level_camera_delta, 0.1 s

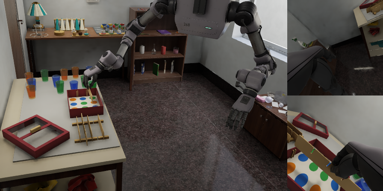R -299 731 1527, -15 98 -9, -88 -17 -44, 0, tips 15 42 124, 21 54 126, 5 52 125, -12 43 55, -28 40 51. L 481 669 1103, 0 100 0, 68 0 73, 96, tips 15 12 123, 26 -105 124, 5 -106 125, -16 -106 122, -40 -102 103. Base. Camera 862, 3 45 89, 100 -6 0

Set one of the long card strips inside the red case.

R500501500500500500500t506534481i498476488m500485491r500500500l500500500 L500500500
